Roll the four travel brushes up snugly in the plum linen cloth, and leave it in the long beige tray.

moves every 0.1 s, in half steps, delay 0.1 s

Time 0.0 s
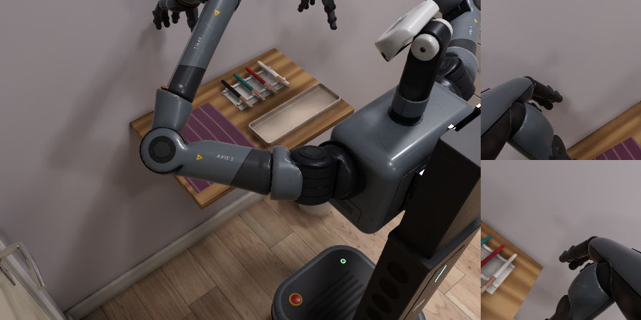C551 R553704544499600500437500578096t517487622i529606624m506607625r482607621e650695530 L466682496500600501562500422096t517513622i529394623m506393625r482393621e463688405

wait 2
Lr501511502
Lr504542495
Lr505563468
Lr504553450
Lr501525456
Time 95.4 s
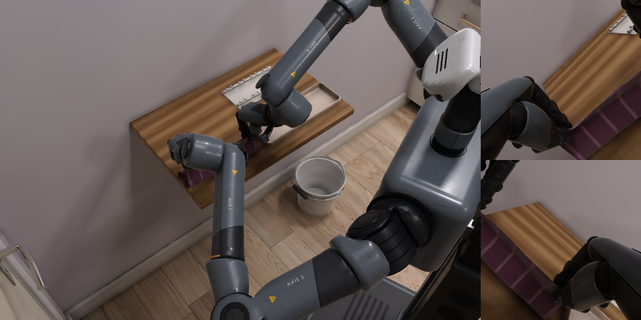C551 R503744465494600507428490569000t515541624i524550625m506552624r486543557e579651497 L468741442495600507549509413000t516460624i524449625m506452624r486457556e500715328

R486510522482500487500 L480510525484500488500
R486512522482502487500 L478512524484500488500
R486514522482500487500 L479514522484500488500
R486514522482500487500 L482516522484500488500
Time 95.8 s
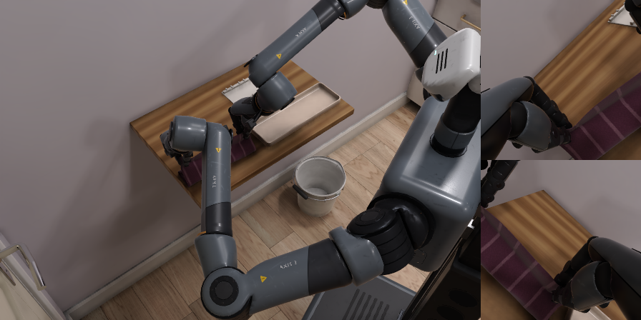C551 R500746469504600495428506569000t515541624i524550625m506552623r486543557e581655502 L464743447505600495550493413000t516460624i524449625m506452624r486457556e495714341

R488514519484500488500 L483518520486500489500
R491514515486500489500 L485518517485500491500
R493514512487500490500 L487516513486500492500
R495514511489500491500 L488516512490500494500
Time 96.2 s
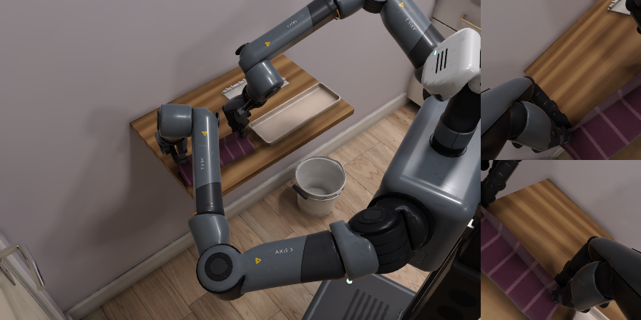C551 R498749473512598483429520568000t515541624i524550625m506552623r486543557e582661506 L461747450513598483548479415000t516460624i524449625m506452624r486457556e493713352

R495512511491500492500 L490516513491500492500
R496512510491500492500 L492516509491500492500
R498512508489500491500 L493514507490500494500
R499514506489500491500 L494514506490500494500
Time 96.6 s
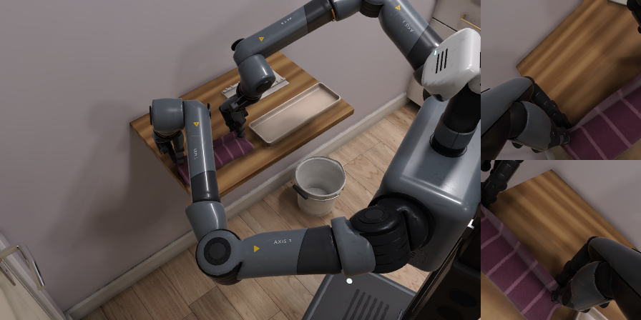C551 R497751474517596476430529566000t515541624i524550625m506552623r486543557e581665508 L460750452519595476546470417000t516460624i524449625m506452624r486457556e492712359

R499512506491500492500 L492514505491500495500
R500512504491500492500 L495516504490500494500
R501512503492500490500 L496514502490500494500
R501512503492500490500 L496510502493500493500
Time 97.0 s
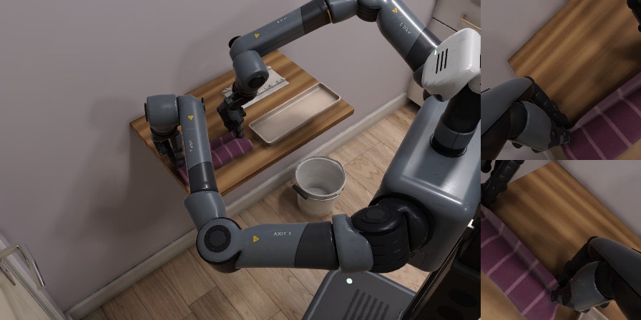C551 R496753475523592469433539563000t515541624i524550625m506552623r486543557e580670509 L459752453524592468544461420000t516460624i524449625m506452624r486457556e492711366

R502508501 L497508501
hold
hold
hold
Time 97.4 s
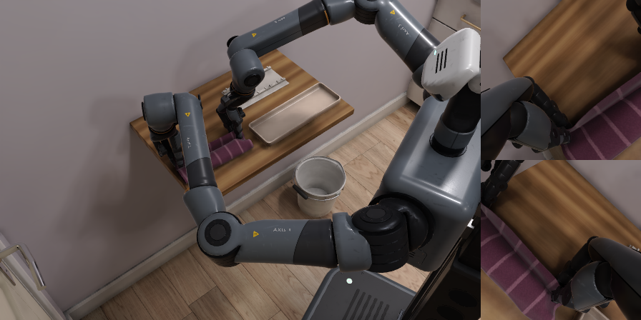C551 R496753475525591467433541562000t515541624i524550625m506552623r486543557e580671509 L459753453526591467544458420000t516460624i524449625m506452624r486457556e492711368

hold
hold
hold
hold
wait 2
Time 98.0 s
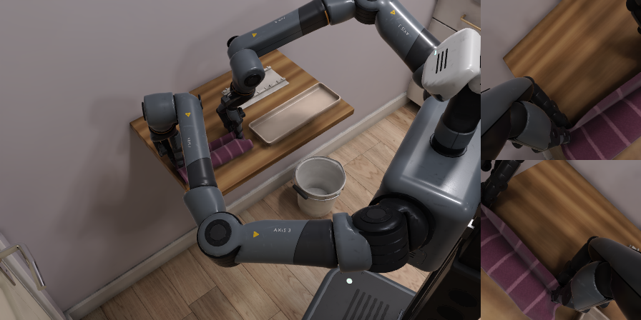C551 R496753475525591467433541562000t515541624i524550625m506552623r486543557e580671509 L459753453526591467544458420000t516460624i524449625m506452624r486457556e492711368

hold
R499504506505502503500t505526488i499486494m500492495 L494504506504498505500t504473488i499514494m500509494
R494504510510504506500t502507497i500505501m500506500r500499503 L491504511509498508500t502492496i500497500m500493500r500501503
R492506514515506507500t501476502i503528503m500526503r500499505 L487504513514498511500t501522501i503470503m500473502r500500506
R491504515518508509500t502464501i504539501m500539502r500498509 L486504515517498515500t501535501i504462501m500462502r500502509e500508481
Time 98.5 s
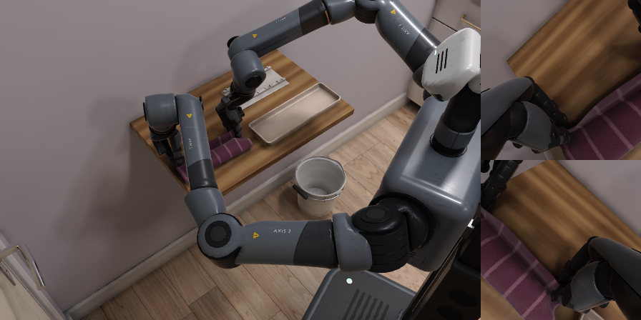C551 R494754477521594472434535566002t516540623i524558627m506559624r487542559e579670508 L457753455522594472546465419001t517460623i524443626m506443624r487458559e493712366

R488500516520508513500t501460500i503535499m500532501r500498507 L490502517517498515500t500541500i504463498m500462500r500502507e500504477
R489496514520508513500t500474498i502518497m500520498r500499505 L490498517518498513500t500526498i502481497m500478499r500501504e501508479
R492490514517508510500t500488498i501508498 L491492515518498513500i501489497m500490498r500500502
R492484509515506509500e494474482 L493484512516498512500t500504499i500497499m500497499r500500501
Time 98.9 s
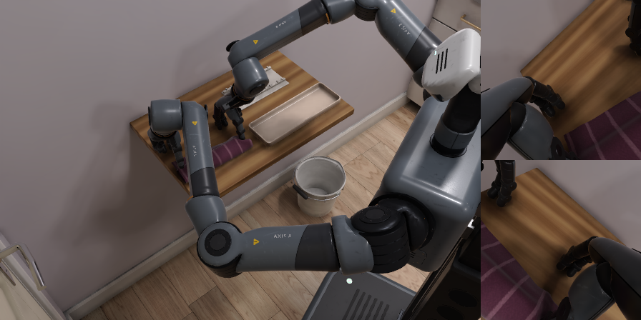C551 R492753481511598484435519574075t517501624i528591625m506593625r487540566e578666506 L454753459512598485551481416076t517500624i528407625m506407625r487459566e493713362

R497478505515506509500m500501500 L498478503513500510500t500501500i500499500m500499500
R504474498514504508500 L503476495511500509500
R515482488510504506500 L512482484509498508500
R523494479508504502500 L520490472506498506500
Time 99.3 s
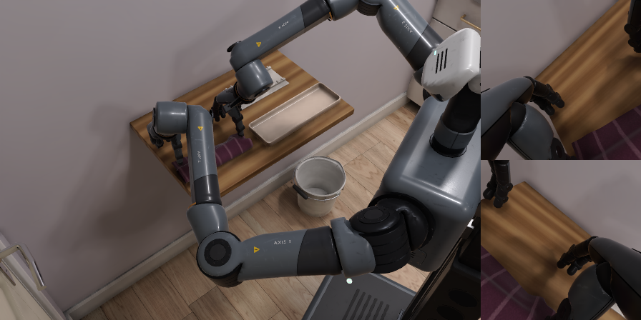C551 R492749482505600492437509577078t517500623i528593625m506594624r487540567e578661503 L454749459506600493552491415078t517501624i528406625m506406625r487460567e493714359

R525498475508502502500 L524496465507500504500
R526498474507502504500 L522496464507500504500
R527498472507502504500 L523496463505500503500
R526500474505502503500 L524498465503500502500
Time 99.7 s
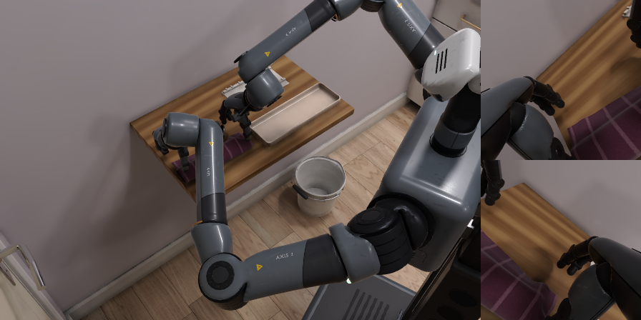C551 R497748476502600497438503579078t517500623i528593625m506594625r487540567e578657501 L459747452502600498553497415078t517501624i528406625m506406625r487460567e494715348

R521504478 L521502470503500502500
R516506482 L516504477
L510504487
R502500497
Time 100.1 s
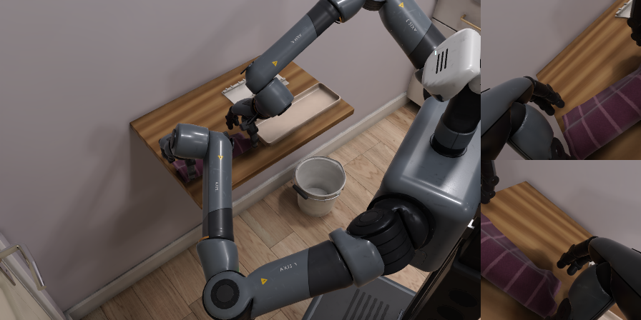C551 R501749472501600499439501579078t517500623i528593625m506594625r487540567e578655500 L463748446500600500553500415078t517501624i528406625m506406625r487460567e496716339

L500500500
hold
R500502500t500504500i500498500m500497500 L500502500t500497500i500503500m500503500
R499514502502500501500t500506500i500496500m500495500 L501512498t500495500i500505500m500505500
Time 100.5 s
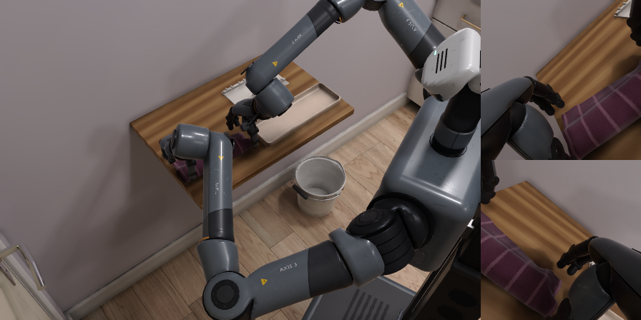C551 R501749472501600499439501579078t517500623i528593625m506594625r487540567e578655500 L463748446501600500553499415078t517501624i528406625m506406625r487460567e496716339

R496526502t500506500m500495500 L502522497
R496530502t500506500i500496500m500495500 L502528497t500495500i500505500m500505500
R499528502t500505500i500496500m500495500 L501526498499500502500t500495500i500505500m500505500
R500522500t500505500i500496500m500495500 L501522498i500505500m500505500
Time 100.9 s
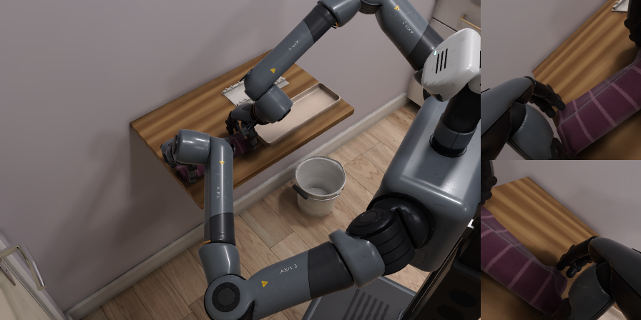C551 R500754472500600499439501579065t517507623i527589625m506588625r487540567e576657499 L463753446501600499553499415067t517495624i527412625m506412625r487460567e497717338

R501516498t500505500i500496500m500495500 L502518497t500496500i500505500m500505500
R502510497t500505500i500496500m500495500 L502512497t500496500i500505500m500505500
R502506497t500504500i500496500m500495500 L501506498t500496500i500505500m500505500
Rt500504500i500496500m500495500 Lt500496500i500505500m500505500
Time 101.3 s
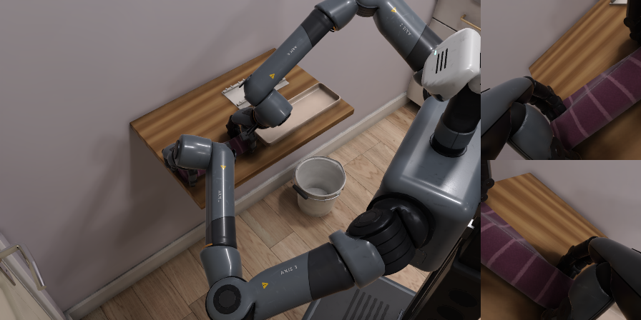C551 R500757472500600500439500579054t517512623i527584625m506583624r487540567e574659499 L463756445500600499553499415055t517490624i527418625m506418625r487460567e498719338

Rt500504500i500496500m500495500 L500502500t500496500i500505500m500505500
R503504499i500496500m500495500 Lt500496500i500505500m500505500
R504502498t500503500i500495500m500495500 Lt500496500i500505500m500505500
Rt499503500m500495500 Lt500496500i500505500m500505500
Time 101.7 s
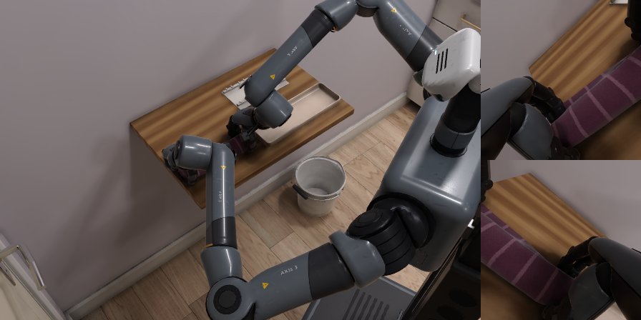C551 R501757472500600500439500579046t517516623i527582625m506577624r487540567e574659499 L463756445500600499553499415045t517486624i526424625m506424625r487460567e498719338

Rt499503500i500495500m500495500 Lt500496500i500505500m500505500
Rt500503500i500495500m500495500 Lt500496500i500505500m500505500
Rt500503500i499494500m500495500 Lt500496500i500505500m500505500
Rt500504500m500495500 Lt500495500i500505500m500505500
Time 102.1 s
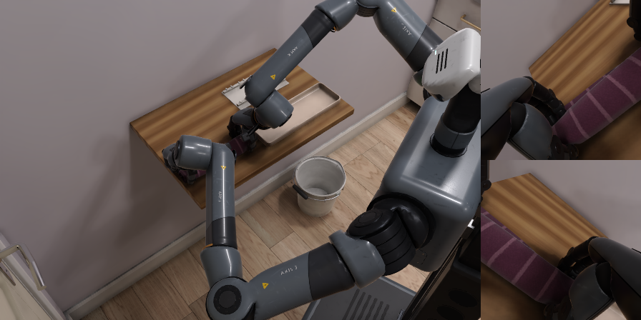C551 R501757472500600500439500579037t517520623i526577625m506570624r487540567e574659499 L463756445500600499553499415034t517481624i526430625m506431625r487460567e498719338

Ri499494500m500495500 Lt500495500i499505500m500505500
Rt500504500i499494499m500495500 Lt500495500i499505500m500505500
Rt500504500i499493499m500495500 Lt500495500i499506500m500505500
Rt500504500i499494500m500495500 Lt500495500i499506500m500505500
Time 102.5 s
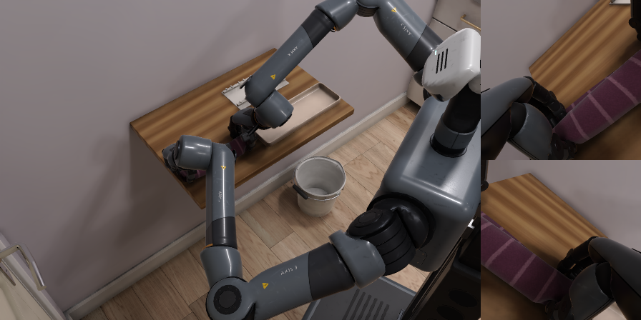C551 R501757472500600500439500579028t517524623i526572625m506565625r487540567e574659499 L463756445500600499553499415024t517476624i525435625m506436625r487460567e498719338

Rt500504500m500495500 Lt500495500i499506500m500505500
Rt500504500i500495500m500495500 Lt500495500i499506500m500505500
Rt500504500i499493500m500495500 Lt500495500i499507500m500505500
Rt500504500i499493499m500495500 Lt500494500i499507500m500506500
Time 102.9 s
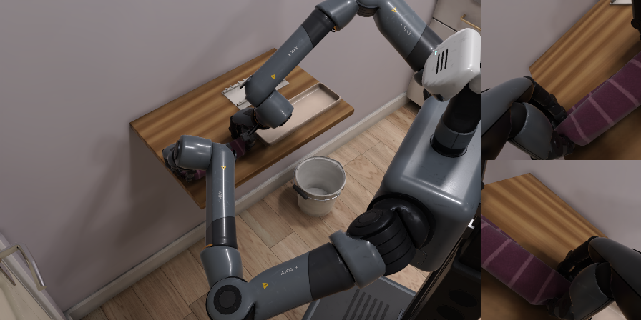C551 R501757472500600500439500579019t517528624i525568625m506559625r487540567e574659499 L463756445500600499553499415013t517471624i525441625m506442625r487460567e498719338

Rt500505500i499493500m500495500 Lt500494500i499508499m500506500
Rt500505500i499493499m500495500 Lt500493499i499509498m500506499
Rt500505500i499494500m500495500 Lt500493499m500506499
Rt500505500i499493499m500495500
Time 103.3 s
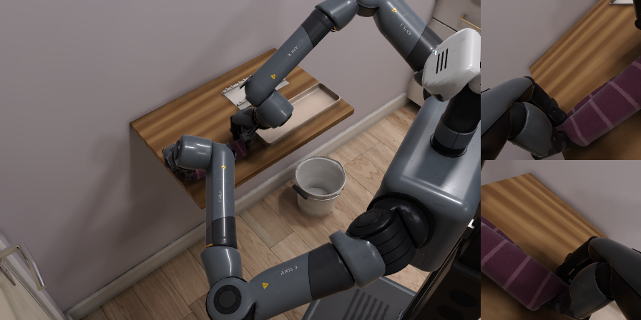C551 R501757472500600500439500579007t517533624i525561625m506553625r487540567e574659499 L463756445500600499553499415003t516467624i524447626m506449625r487460567e498719338

Rt500505500i499494500m500495500 Lt501489497i499506498m500503498r500500499
R501498498t500505500i499493500 L500496500t502481494i499510496m500507496r500500497
R501490498t500506500i499494500 L500488500t503476491i499513495m500510494
R500476500t500507499i499492498 L499476502r500500497
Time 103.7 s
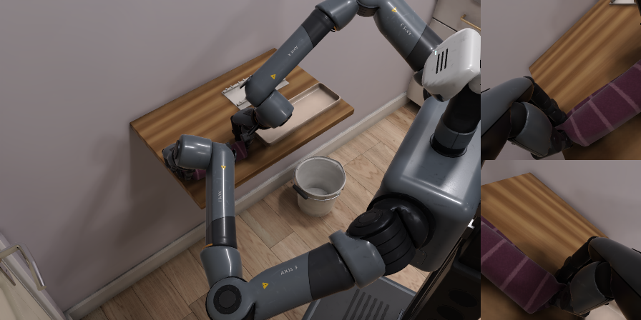C551 R501756471500600499439501579000t517537625i524554626m506549626r487540567e575658499 L463755445500600499553499415000t516465624i524448625m506451624r487460564e498719338

R500466500t500508499 L501466503r500500497
R501456498t500508497m500496497e515476495 L502458501m500507496
R501450498t501516495i499491497m500492496r500500498 L500452500r500500497
R501452498t503523491i499487495m500489493r500500497 L500450500r500500497
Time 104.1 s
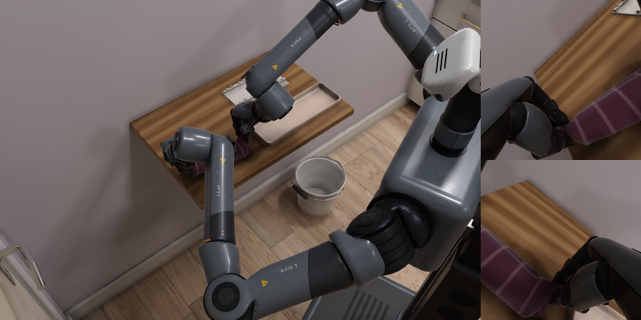C551 R501749471500600499439500579000t517538625i524553625m506549626r487540567e577655499 L463748445500600499553499415000t517465624i524448625m506452624r487460561e497717338

R500456500t503524491i499486495 L502454501
R500466500m500489494r500500497 L502466501r500499497
R500476500r500500497 L500478500
L498490499
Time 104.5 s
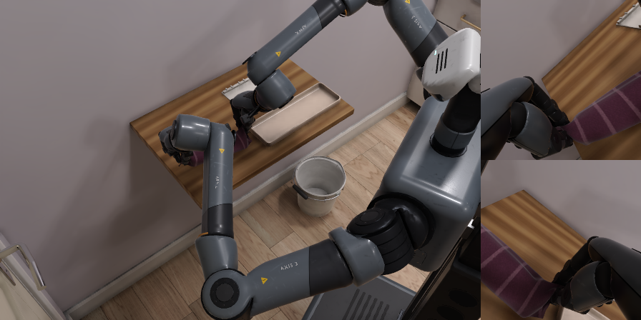C551 R501740471500600499439501579000t517538625i524552625m506547625r487540562e581651499 L464739445500600499553499415000t517465624i524448625m506452624r487459557e495713339

Rr500500497 Lr500499499
L500498500
Rr500500497
Lr500499500
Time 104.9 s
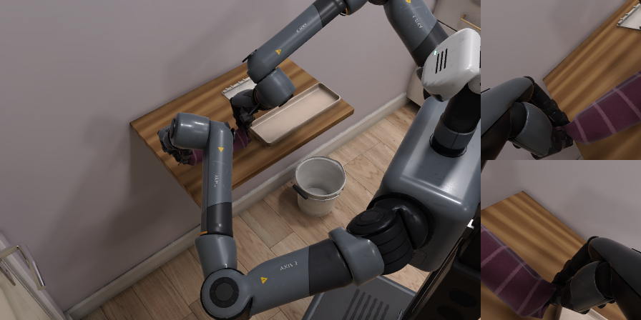C551 R501740471500600499439501579000t517538625i524552625m506547625r487540560e581651499 L463739445500600499553499415000t517465624i524448625m506452624r486458557e495712339

Rr500501498
hold
Rr500501499
Rr500501499
Rr500501499
Rr500501499
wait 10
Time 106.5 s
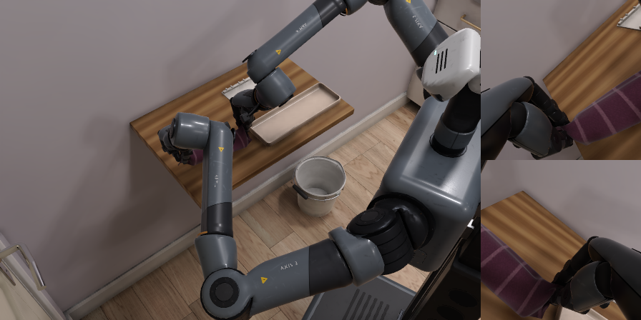C551 R501740471500600500439501579000t517538625i524552625m506547625r486543556e581651499 L463739445500600499553499415000t517465624i524448625m506452624r486457557e495712339

hold
B499500498
B497500496
B495500494
B494500492
B493500490
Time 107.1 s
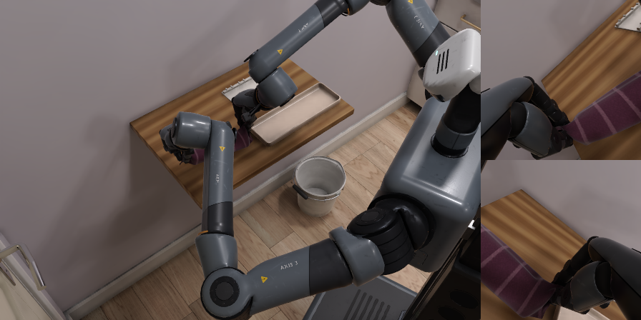C551 R503740472500600500440501580000t517538625i524552625m506547625r486543556e583651499 L465739446500600499552499415000t517465624i524448625m506452624r486457557e496712340

B492500488
B491500488
B490500487
B490500487
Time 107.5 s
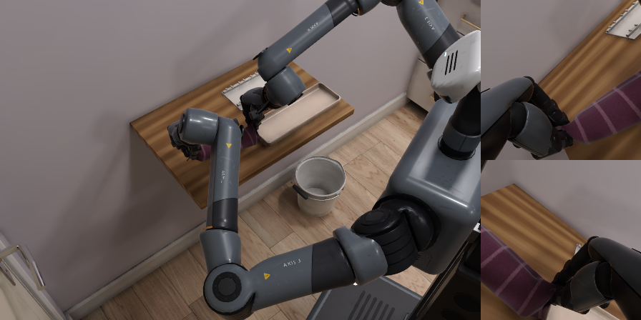C551 R508740473500600499442501582000t517538625i524552625m506547625r486543556e590651498 L469739449500600499549499413000t517465624i524448625m506452624r486457557e497712342

B490500486
B490500487
B490500487
B491500488
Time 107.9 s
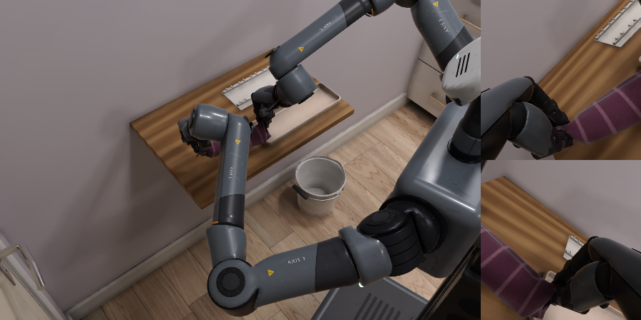C551 R516740475500600499446501584000t517538625i524552625m506547625r486543556e599651496 L476739453500600499545499411000t517465624i524448625m506452624r486457557e499712345

B492500489
B493500491
B494500492
B496500494
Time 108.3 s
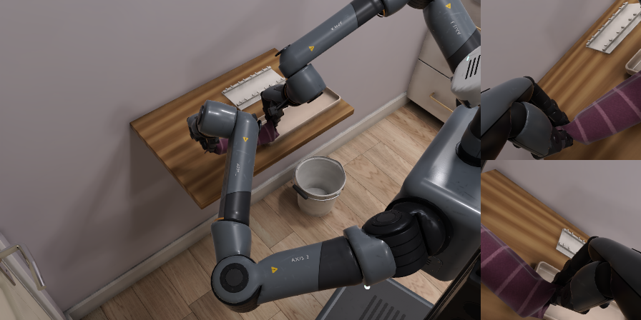C551 R521740476500600499448501586000t517538625i524552625m506547625r486543556e604651495 L480739455500600499543499410000t517465624i524448625m506452624r486457557e500712346

hold
B499500498
B497500497
B496500494
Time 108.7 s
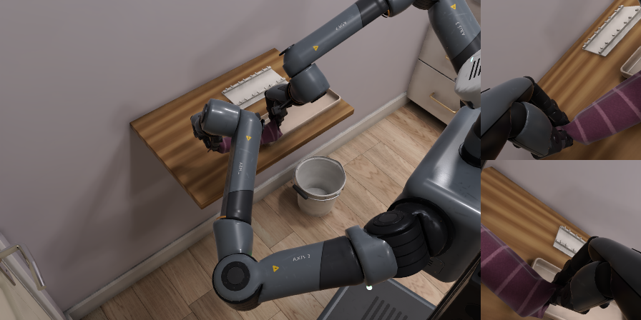C551 R523740477500600499449501586000t517538625i524552625m506547625r486543556e606651494 L482739456500600499542499409000t517465624i524448625m506452624r486457557e500712346

B497500495
hold
R499500502
hold
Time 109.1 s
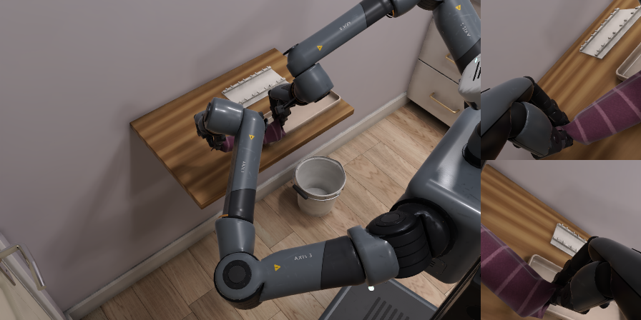C551 R525740477500600500450500587000t517538625i524552625m506547625r486543556e608651494 L484738457500600499541499409000t517465624i524448625m506452624r486457557e501712347

L500500500
hold
hold
hold
